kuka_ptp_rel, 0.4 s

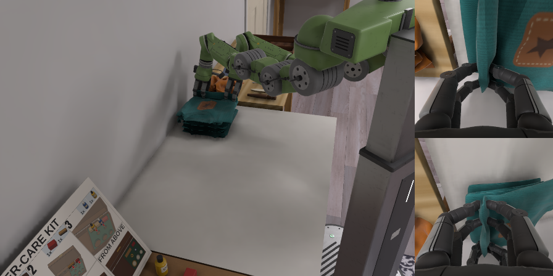R joints -20 46 17 40 158 120 34, 638 89 82, -1 34 -94, -62 73 27, 4, tips 18 -10 144, 18 10 144, -18 11 144, -18 -8 143. L joints -5 63 10 20 23 -102 -15, 749 178 84, 16 13 -98, -62 78 0, 3, tips 18 10 143, 18 -9 144, -18 -9 144, -18 10 144. Torso joints 633. Base. Camera -579 984 916, 70 -43 -57, -56 -83 -5

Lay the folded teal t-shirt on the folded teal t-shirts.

R: PTP_REL {A1 0.30, A2 0.47, A3 -0.41, A4 -0.31, A5 -0.08, A6 -0.65, A7 0.32}
R: GRIP(0.0)
R: SET_thumb({thumb_x -0.1, thumb_y -4.0, thumb_z 3.1})
R: SET_index({index_x 0.0, index_y 4.4, index_z 6.3})
R: SET_middle({middle_x 0.0, middle_y 4.1, middle_z 5.5})
R: SET_ring({ring_x 0.0, ring_y -4.5, ring_z 5.0})
L: PTP_REL {A1 -0.40, A2 3.92, A3 -4.36, A4 -1.50, A5 -1.21, A6 2.38, A7 -0.17}
L: GRIP(0.0)
L: SET_thumb({thumb_x -0.1, thumb_y 3.9, thumb_z 3.3})
L: SET_index({index_x 0.0, index_y -4.0, index_z 5.5})
L: SET_middle({middle_x 0.0, middle_y -4.7, middle_z 5.4})
L: SET_ring({ring_x 0.0, ring_y 4.7, ring_z 5.0})
